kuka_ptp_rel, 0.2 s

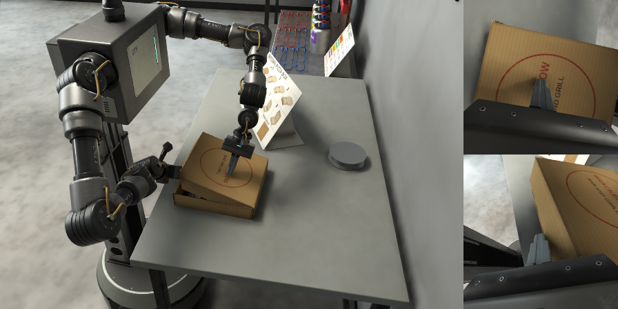R joints 37 52 -101 136 -8 -31 -151, 230 -83 106, 11 76 -64, 99 -8 7, 0. L joints 84 8 -116 93 -39 7 -92, 425 -43 113, -21 -42 -88, -97 0 23, 0. Torso joints 846. Base. Camera 699 -1052 1022, -20 76 -62, 97 25 0

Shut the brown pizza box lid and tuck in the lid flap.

R: PTP_REL {A1 1.54, A2 -0.45, A3 -0.05, A4 -1.40, A5 -0.87, A6 1.38, A7 1.53}
L: PTP_REL {A1 -0.29, A2 -0.02, A3 -0.13, A4 -0.07, A5 0.14, A6 -0.24, A7 -0.16}
